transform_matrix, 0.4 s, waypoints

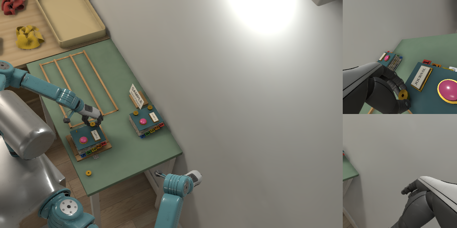R 468 -413 334, 0 0 -100, 100 -9 0, 72, tips 15 -12 123, 16 106 124, 6 44 74. L 467 165 87, 0 0 -100, -80 60 0, 17, tips 15 -30 124, 24 -62 125, 6 -62 125. Base. Camera -103 -664 1665, 47 33 -82, 70 -70 12
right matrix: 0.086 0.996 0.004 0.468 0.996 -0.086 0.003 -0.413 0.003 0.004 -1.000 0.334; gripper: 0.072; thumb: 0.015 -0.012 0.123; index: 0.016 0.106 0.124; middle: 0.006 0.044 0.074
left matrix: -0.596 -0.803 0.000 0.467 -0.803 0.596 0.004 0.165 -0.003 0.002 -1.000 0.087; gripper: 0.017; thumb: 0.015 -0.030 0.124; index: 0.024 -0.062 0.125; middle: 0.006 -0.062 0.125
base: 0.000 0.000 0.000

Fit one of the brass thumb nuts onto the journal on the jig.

right matrix: 0.086 0.996 0.004 0.467 0.996 -0.086 0.003 -0.413 0.003 0.004 -1.000 0.334; gripper: 0.071
left matrix: -0.939 -0.344 0.001 0.467 -0.344 0.939 0.002 0.166 -0.002 0.001 -1.000 0.086; gripper: 0.002; thumb: 0.016 -0.041 0.121; index: 0.023 -0.055 0.123; middle: 0.006 -0.057 0.122
